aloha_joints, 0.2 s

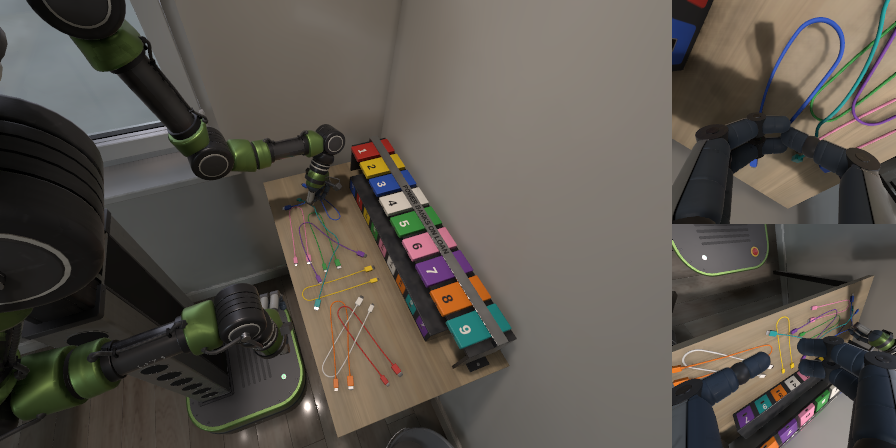R joints -4 -46 136 -9 -79 -77, 231 -156 176, 24 53 -81, 0 84 54, 25, tips 0 -22 130, 12 21 130, -12 21 130. L joints 8 7 76 16 -114 32, 447 259 46, 4 9 -100, -80 -60 -9, 0, tips 0 6 129, 12 -3 131, -12 -3 130. Torso joints 782. Base. Camera 260 -436 910, 20 54 -82, 95 -33 1
[0.146, 0.122, 1.320, 0.271, -1.994, 0.560, 0.00, 0.000, 0.006, 0.129, 0.012, -0.003, 0.131, -0.012, -0.003, 0.130, -0.067, -0.811, 2.370, -0.151, -1.381, -1.342, 0.20, 0.000, -0.022, 0.130, 0.012, 0.021, 0.130, -0.012, 0.021, 0.130, 0.782, 0.000, 0.000, 0.000]

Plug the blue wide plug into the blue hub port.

[0.164, 0.073, 1.426, 0.299, -1.984, 0.546, 0.00, 0.000, 0.003, 0.127, 0.012, 0.001, 0.128, -0.012, 0.000, 0.128, -0.067, -0.812, 2.371, -0.151, -1.379, -1.342, 0.20, 0.000, -0.022, 0.130, 0.012, 0.021, 0.130, -0.012, 0.021, 0.130, 0.782, 0.000, 0.000, 0.000]
